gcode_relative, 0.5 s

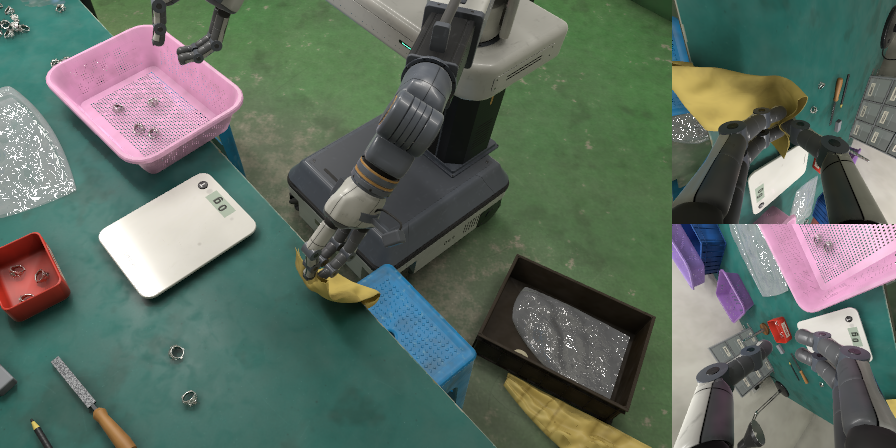R 639 75 1023, 71 -14 -69, -61 37 -70, 25, tips 0 -21 145, 12 20 146, -12 20 146. L 660 445 870, 64 0 -77, 77 0 64, 0, tips 0 5 146, 12 -5 147, -12 -6 147. Camera 906 789 1561, -37 -45 -81, -78 63 1

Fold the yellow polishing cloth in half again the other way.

T1 G91 G1 X0.0 Y0.0 Z0.0 A0.0 B0.0 C0.0 S24.6
T2 G91 G1 X14.2 Y0.8 Z-42.6 A0.0 B-0.3 C0.0 S0.0
